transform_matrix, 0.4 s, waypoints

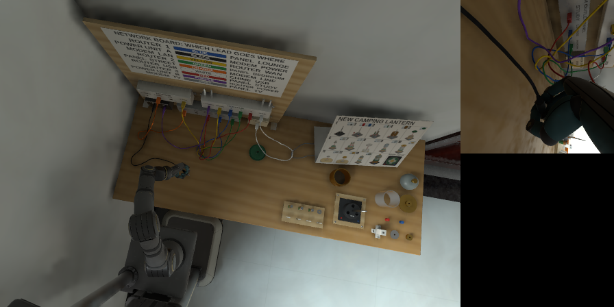R 432 1 45, -29 -50 -81, 86 -51 1, 0, tips 15 35 90, 17 43 93, 4 28 63. Base. Camera 322 -216 1356, 19 2 -98, 18 -98 1
matrix: 0.421 0.859 -0.292 0.432 0.698 -0.513 -0.500 0.001 -0.579 0.007 -0.815 0.045; gripper: 0.000; thumb: 0.015 0.035 0.090; index: 0.017 0.043 0.093; middle: 0.004 0.028 0.063
base: 0.000 0.000 0.000

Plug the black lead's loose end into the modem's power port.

matrix: 0.421 0.859 -0.292 0.431 0.698 -0.512 -0.500 0.002 -0.579 0.007 -0.815 0.003; gripper: 0.001; thumb: 0.015 0.038 0.088; index: 0.017 0.040 0.091; middle: 0.004 0.028 0.064
